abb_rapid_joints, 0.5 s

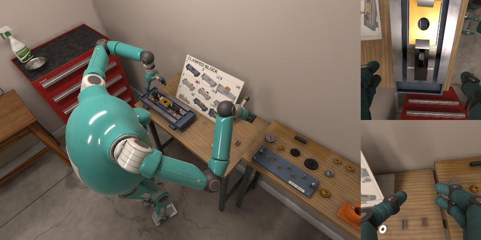R joints 47 45 -6 112 40 -93 116, 583 -278 231, 69 8 -72, 12 -99 0, 41, tips 0 -30 145, 12 29 146, -12 29 147. L joints 73 80 -59 128 91 -89 77, 359 260 154, 0 3 -100, -98 -19 0, 123, tips 0 71 147, 12 -70 148, -12 -70 148. Torso joints 476. Base. Camera 5 -710 1066, 28 56 -78, 82 -56 -11
T_ROB_R: MoveAbsJ [46.6,44.8,-6.2,111.6,40.1,-92.8,115.8], vmax, fine, tool0;
T_ROB_R: g_MoveTo 41.4;
T_ROB_R: Set_thumb [0.0,-29.7,145.5];
T_ROB_R: Set_index [11.5,28.7,146.2];
T_ROB_R: Set_middle [-11.5,29.1,147.0];
T_ROB_L: MoveAbsJ [73.0,79.5,-58.6,128.0,91.4,-89.5,76.6], vmax, fine, tool0;
T_ROB_L: g_MoveTo 123.3;
T_ROB_L: Set_thumb [0.0,70.5,147.1];
T_ROB_L: Set_index [11.5,-69.9,147.7];
T_ROB_L: Set_middle [-11.5,-69.9,147.9];
Set_torso [475.7];
Set_base [0.0,0.0,0.0];

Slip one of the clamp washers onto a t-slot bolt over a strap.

T_ROB_R: MoveAbsJ [47.6,45.3,-5.5,111.6,40.8,-94.2,116.1], vmax, fine, tool0;
T_ROB_R: g_MoveTo 42.0;
T_ROB_R: Set_thumb [0.0,-30.6,145.4];
T_ROB_R: Set_index [11.5,28.8,146.1];
T_ROB_R: Set_middle [-11.5,29.0,147.1];
T_ROB_L: MoveAbsJ [74.7,79.2,-57.7,127.8,93.2,-91.0,74.1], vmax, fine, tool0;
T_ROB_L: g_MoveTo 108.6;
T_ROB_L: Set_thumb [0.0,62.1,145.7];
T_ROB_L: Set_index [11.5,-61.9,146.5];
T_ROB_L: Set_middle [-11.5,-61.7,146.6];
Set_base [-0.1,-0.1,0.0];
